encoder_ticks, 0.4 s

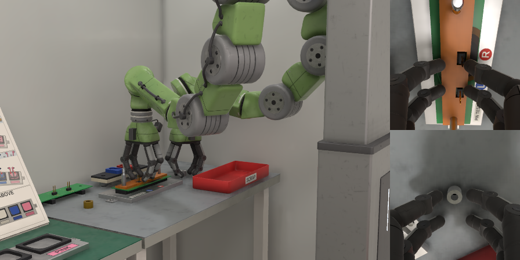R joints 0 -13 45 69 136 125 -101, 472 -199 17, 0 0 -100, -54 -84 0, 27, tips 18 -22 147, 18 22 147, -18 22 146, -18 -22 146. L joints -26 9 22 76 130 135 155, 485 -1 45, 0 0 -100, -100 0 0, 21, tips 19 18 147, 18 -20 147, -18 -20 146, -18 20 147. Torso joints 749. Base. Camera -468 1256 407, 52 -84 -15, -85 -53 0
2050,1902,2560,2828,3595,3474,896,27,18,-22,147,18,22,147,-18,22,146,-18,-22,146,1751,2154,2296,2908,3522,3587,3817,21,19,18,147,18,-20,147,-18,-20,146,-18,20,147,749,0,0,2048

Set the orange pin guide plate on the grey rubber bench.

2050,1901,2561,2829,3594,3474,896,27,18,-21,147,18,21,147,-18,22,146,-18,-22,146,1751,2152,2305,2909,3512,3601,3807,4,19,5,142,18,0,139,-18,-1,139,-18,0,139,749,0,0,2048
